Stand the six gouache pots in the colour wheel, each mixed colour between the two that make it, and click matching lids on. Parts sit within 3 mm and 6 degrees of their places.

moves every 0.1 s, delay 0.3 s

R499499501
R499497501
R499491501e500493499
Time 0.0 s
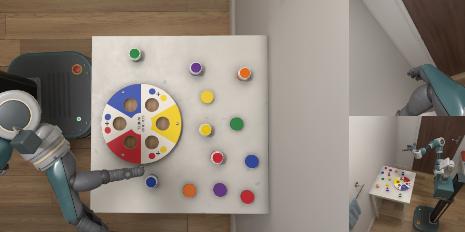C588 R479647220590537478475505403096t515488623i521606624m504606625r487607622l472604602e390623194

R498483502e500484499
R498475502e499478499
R498472502e498478499
R499474501e499479499
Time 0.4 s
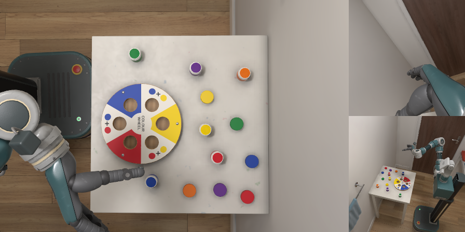C588 R479644220590537478475505403096t515488623i521606624m504606625r487607622l472604602e390622194

R499476501e499479499
R499479501e500480498
R499478501e500480498
R498478501e500480498
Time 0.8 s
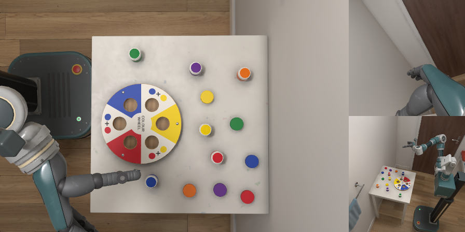C588 R479634220590537478475505403096t515488623i521606624m504606625r487607622l472604602e390613195

R498479501e500479498
R498482502e501479498
R499489501e502485498
hold
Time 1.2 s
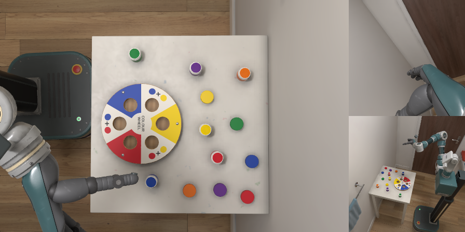C588 R479625220590537478475505403096t515488623i521606624m504606625r487607622l472604602e390604194

hold
hold
hold
R498498502
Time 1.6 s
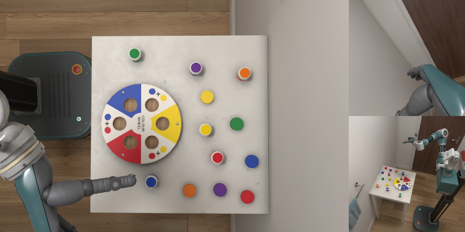C588 R479622220590537478475505403096t515488623i521606624m504606625r487607622l472604602e390598194

hold
Ri499500500m500493500r500499500
Ri497500500m500467494r500480501l501492504
Ri495500500m501444473r501448487l503463506
Ri495500500m502448456r502437457l507439486
Rm501470460r502456447l507444457
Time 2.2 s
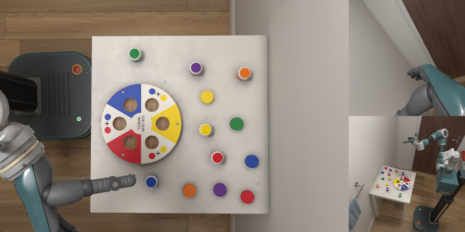C588 R479622220590537478475505403096t515488623i521606624m504605625r487607622l472604602e390598194

Rr502484459l505472452
Rm501498492r501498486l501496470
Rm501500494r500500498l500501493
Rr500500498l500500498
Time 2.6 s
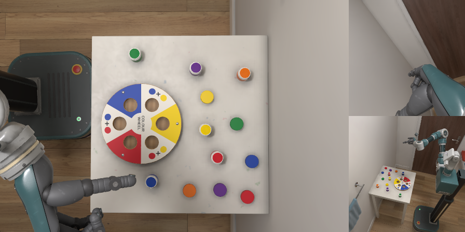C588 R479622220590537478475505403072t515488623i516605624m505545586r489541585l478543591e390598194

Rm500500497r500501496l500500498
Rl500500498
hold
R499501501501500500500
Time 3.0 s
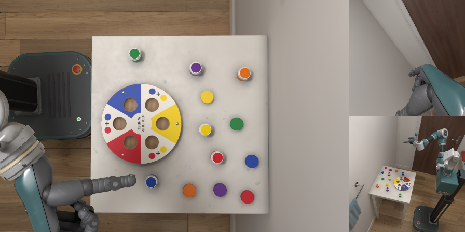C588 R479622220590537478475505403072t515488623i515605624m506544575r490540570l479539562e390598194

R500504501503499500500
R502508500507498499500e498505493
R503513499511498499500e497506491
R504517499514498499500e496508490
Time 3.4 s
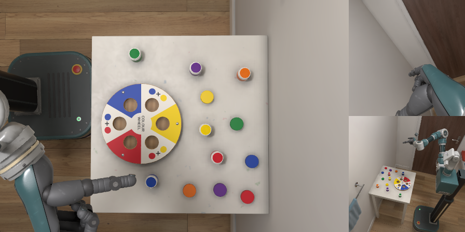C588 R479622220590537479475506403072t515488623i515605624m506544574r490540566l479539560e390598194

R505522500518497499500e495511487
R505525501522497499500e494514484
R505528502526497499500e493516482
R505531505530498498500e493518481
